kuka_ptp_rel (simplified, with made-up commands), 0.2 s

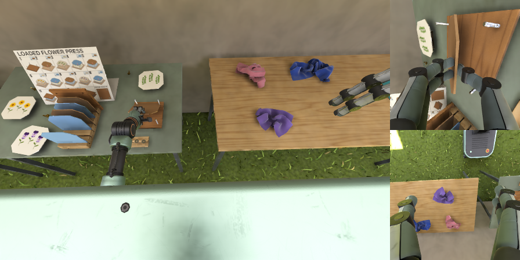R joints 34 109 134 -53 102 133, 278 -353 564, 0 0 -100, 0 100 0, 126, tips 0 -75 146, 12 74 147, -12 74 147. L joints -4 5 93 4 -41 0, 570 265 102, 75 0 -67, -67 1 -75, 0, tips 0 8 145, 12 -8 146, -12 -8 146. Torso joints 862. Base. Camera 115 -3 803, 45 -1 -89, -3 -100 0

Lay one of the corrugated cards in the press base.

R: PTP_REL {A1 -0.40, A2 0.46, A3 -0.12, A4 0.02, A5 -0.45, A6 -0.34}
L: PTP_REL {A1 -0.64, A2 -0.13, A3 -3.24, A4 0.14, A5 3.34, A6 -0.38}
